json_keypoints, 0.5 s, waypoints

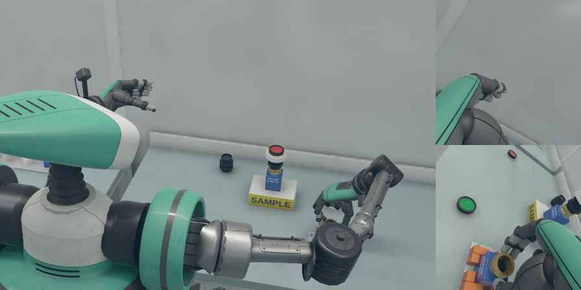R 452 -501 82, 1 0 -100, 27 96 0, 34, tips 15 22 124, 24 72 125, 7 71 125, -10 40 66, -21 39 59. L 483 -14 374, 38 -90 -20, -92 -38 -1, 96, tips 15 12 123, 21 -106 124, 4 -106 125, -13 -107 122, -28 -104 102. Base. Camera -754 -450 1126, 81 17 -57, 21 -98 1
{"right": {"points": [450.9, -500.4, 201.7, 444.2, -526.9, 81.8, 459.0, -474.6, 81.7], "thumb": [14.8, 21.9, 124.0], "index": [24.0, 71.5, 125.2], "middle": [6.7, 70.9, 125.1], "ring": [-9.8, 39.8, 65.9], "little": [-21.0, 39.1, 59.3]}, "left": {"points": [437.7, 94.7, 398.4, 429.2, -36.0, 373.7, 536.4, 8.4, 374.3], "thumb": [15.0, 12.0, 123.1], "index": [21.1, -105.6, 124.2], "middle": [4.0, -106.2, 125.3], "ring": [-12.6, -106.9, 121.5], "little": [-28.1, -104.4, 102.2]}, "base": [0.0, 0.0, 0.000]}

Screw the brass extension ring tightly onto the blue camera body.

{"right": {"points": [453.0, -498.4, 202.2, 452.6, -515.1, 82.3, 451.3, -483.3, 82.1], "thumb": [16.8, 43.5, 119.2], "index": [22.1, 60.1, 123.4], "middle": [5.6, 59.5, 122.2], "ring": [-9.7, 39.9, 63.0], "little": [-21.0, 39.0, 56.2]}, "left": {"points": [437.7, 95.2, 398.4, 429.1, -35.5, 373.8, 536.3, 8.8, 374.5]}}
